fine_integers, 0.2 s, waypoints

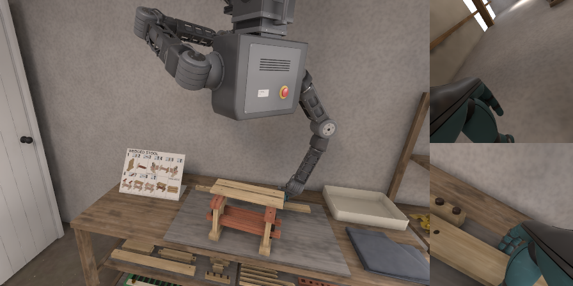R 91 -407 38, 11 11 -99, 71 -71 0, 69, tips 14 5 125, 24 90 126, 6 89 125, -10 40 66. L 391 -264 987, 69 -72 0, 64 61 -47, 22, tips 16 -21 124, 15 -72 125, 7 -43 74, -10 -40 66. Base. Camera -629 605 842, 78 -53 -34, -55 -83 4
9094,-40737,3780,-28397,-11768,-2261,6928,1449,503,12450,2380,8951,12566,628,8911,12533,-988,4009,6605,39116,-26387,98707,2634,16391,-10097,2180,1555,-2104,12443,1490,-7238,12550,664,-4330,7421,-980,-4039,6608,0,0,0

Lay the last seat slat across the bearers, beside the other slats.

9093,-40738,3380,-28410,-11754,-2248,6970,1457,473,12449,2377,8968,12565,624,8928,12535,-984,4008,6553,39115,-26387,98731,2639,16395,-10101,2181,1555,-2103,12443,1490,-7238,12549,664,-4330,7421,-980,-4039,6608,12,8,-1
